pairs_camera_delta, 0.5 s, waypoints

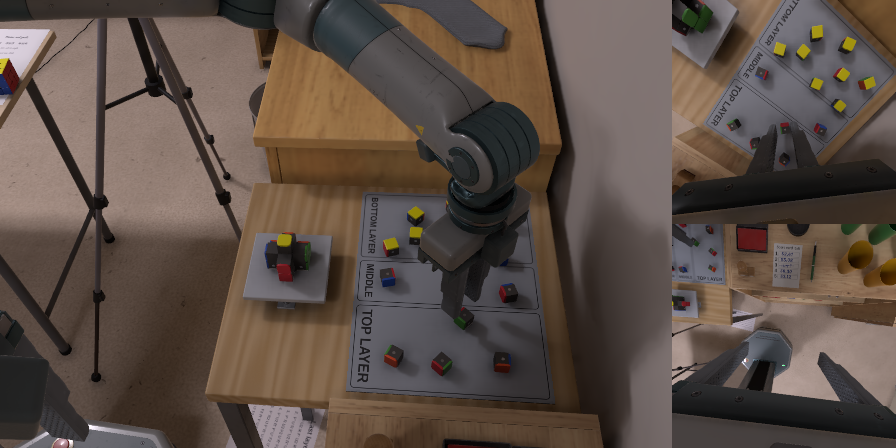R -191 187 386, 5 64 77, -17 76 -62, 128. L 157 93 812, 4 64 77, 75 -53 39, 26. Base. Camera 1603, -5 -64 -77

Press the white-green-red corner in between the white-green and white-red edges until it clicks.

R: position x=+0 y=+0 z=+0 | L: position x=+1 y=+7 z=+10 rotation rx=+0.0 ry=+0.3 rz=-0.2 | base forward=+0 left=+0 turn_left=+0.0
